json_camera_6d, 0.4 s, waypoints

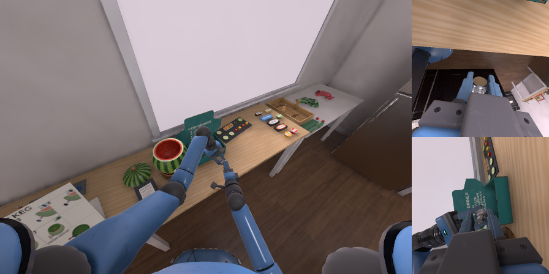R 113 163 781, -8 -52 85, 18 83 53, 31. L 87 140 824, 45 71 54, 77 -61 17, 32. Base. Camera 903, 0 -70 -72
{"right": {"position": [0.113, 0.163, 0.781], "rotation": [0.980, -0.197, -0.029, 0.182, 0.830, 0.526], "gripper": 0.031}, "left": {"position": [0.087, 0.140, 0.824], "rotation": [-0.452, -0.344, 0.823, 0.771, -0.615, 0.167], "gripper": 0.032}, "base": [0.000, 0.000, 0.000]}

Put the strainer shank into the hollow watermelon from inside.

{"right": {"position": [0.113, 0.164, 0.781], "rotation": [0.980, -0.197, -0.028, 0.182, 0.830, 0.527], "gripper": 0.034}, "left": {"position": [0.075, 0.136, 0.826], "rotation": [-0.452, -0.344, 0.823, 0.771, -0.615, 0.166], "gripper": 0.019}, "base": [0.000, 0.000, 0.000]}
